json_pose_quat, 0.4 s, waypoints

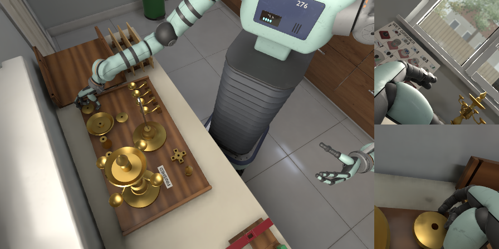R 578 -558 18, 38 22 -90, 50 -87 0, 40, tips 13 3 97, 13 75 98, 5 37 62. L 415 291 250, 17 -98 9, -98 -18 -9, 81, tips 13 10 103, 18 -89 104, 3 -89 105. Camera 807 71 829, -43 -24 -87, -53 85 2
{"right": {"position": [0.578, -0.558, 0.018], "rotation": [0.060, -0.941, -0.251, -0.219], "gripper": 0.040, "thumb": [0.013, 0.003, 0.097], "index": [0.013, 0.075, 0.098], "middle": [0.005, 0.037, 0.062]}, "left": {"position": [0.415, 0.291, 0.250], "rotation": [0.449, 0.496, -0.457, 0.586], "gripper": 0.081, "thumb": [0.013, 0.010, 0.103], "index": [0.018, -0.089, 0.104], "middle": [0.003, -0.089, 0.105]}}

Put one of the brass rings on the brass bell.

{"right": {"position": [0.577, -0.558, 0.016], "rotation": [0.060, -0.941, -0.250, -0.220], "gripper": 0.036, "thumb": [0.013, 0.007, 0.093], "index": [0.013, 0.071, 0.094]}}
